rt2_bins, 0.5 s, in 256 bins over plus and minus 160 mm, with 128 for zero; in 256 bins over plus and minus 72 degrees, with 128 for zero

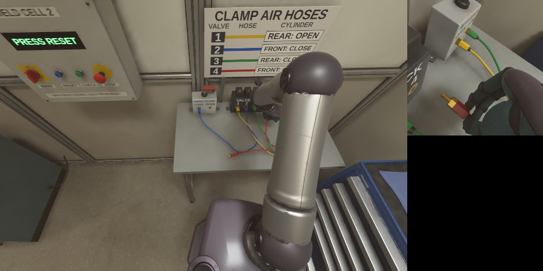R 623 -11 75, 15 5 -99, 34 -94 0, 5, tips 15 33 125, 23 58 126, 6 50 126, -10 43 56, -22 42 51. Base. Camera 10 172 762, 52 13 -84, 25 -97 0

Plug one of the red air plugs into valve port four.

0 147 133 117 125 136 135 255 128 128 128 128 128 128 128 128 128 128 128 128 128 128 128 128 128 128
